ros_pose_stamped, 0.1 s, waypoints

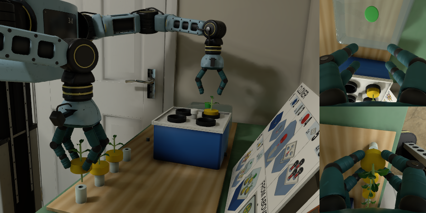R 299 -290 966, 1 1 -100, -100 4 -1, 26, tips 19 -21 131, 19 22 131, -19 22 131, -19 -21 131. L 569 261 1041, 0 -1 -100, 100 1 0, 49, tips 18 32 131, 19 -33 131, -19 -33 131, -19 33 131. Base. Camera 554 -832 1219, -16 96 -22, 99 17 3
right_pose: {position: {x: 0.2985, y: -0.2904, z: 0.9657}, orientation: {x: -0.691, y: 0.723, z: -0.001, w: 0.004}}
right_gripper: {position: 0.0263}
right_thumb: {thumb_x: 0.0188, thumb_y: -0.0207, thumb_z: 0.1308}
right_index: {index_x: 0.0186, index_y: 0.0218, index_z: 0.1309}
right_middle: {middle_x: -0.0186, middle_y: 0.0223, middle_z: 0.1314}
right_ring: {ring_x: -0.0186, ring_y: -0.0214, ring_z: 0.1311}
left_pose: {position: {x: 0.5686, y: 0.2612, z: 1.0408}, orientation: {x: 0.705, y: 0.709, z: -0.001, w: 0.003}}
left_gripper: {position: 0.0488}
left_thumb: {thumb_x: 0.0183, thumb_y: 0.0324, thumb_z: 0.1313}
left_index: {index_x: 0.0186, index_y: -0.0325, index_z: 0.1310}
left_middle: {middle_x: -0.0186, middle_y: -0.0326, middle_z: 0.1314}
left_ring: {ring_x: -0.0186, ring_y: 0.0327, ring_z: 0.1313}
base: {forward: 0.0000, left: 0.0000, turn_left: 0.000}

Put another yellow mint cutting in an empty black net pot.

right_pose: {position: {x: 0.3329, y: -0.2541, z: 1.0157}, orientation: {x: -0.692, y: 0.722, z: 0.000, w: -0.002}}
right_gripper: {position: 0.0114}
right_thumb: {thumb_x: 0.0186, thumb_y: -0.0141, thumb_z: 0.1288}
right_index: {index_x: 0.0186, index_y: 0.0103, index_z: 0.1274}
right_middle: {middle_x: -0.0186, middle_y: 0.0088, middle_z: 0.1269}
right_ring: {ring_x: -0.0186, ring_y: -0.0089, ring_z: 0.1276}
left_pose: {position: {x: 0.5661, y: 0.3064, z: 1.0158}, orientation: {x: 0.687, y: 0.726, z: -0.001, w: 0.001}}
left_gripper: {position: 0.0496}
left_thumb: {thumb_x: 0.0183, thumb_y: 0.0322, thumb_z: 0.1312}
left_index: {index_x: 0.0186, index_y: -0.0329, index_z: 0.1311}
left_middle: {middle_x: -0.0186, middle_y: -0.0323, middle_z: 0.1313}
left_ring: {ring_x: -0.0186, ring_y: 0.0326, ring_z: 0.1314}
base: {forward: 0.0002, left: 0.0002, turn_left: -0.001}
